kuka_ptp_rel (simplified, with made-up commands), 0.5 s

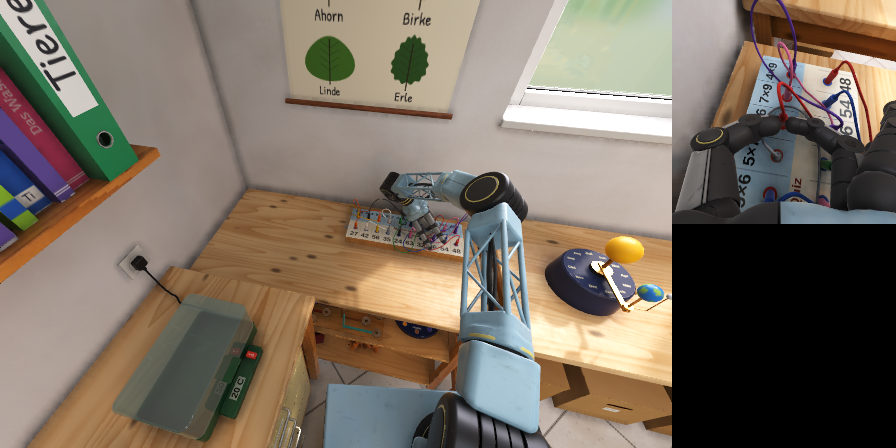R joints 20 78 45 66 88 -89 44, 877 -175 72, -7 -73 -68, -100 5 5, 4, tips 0 -16 158, 30 125 157, 0 12 161, -30 126 156. Torso joints 559. Base. Camera 21 207 932, 70 4 -72, 5 -100 0

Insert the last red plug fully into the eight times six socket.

PTP_REL {A1 0.08, A2 0.11, A3 -0.09, A4 0.23, A5 -0.07, A6 0.14, A7 0.25}
GRIP(0.0)
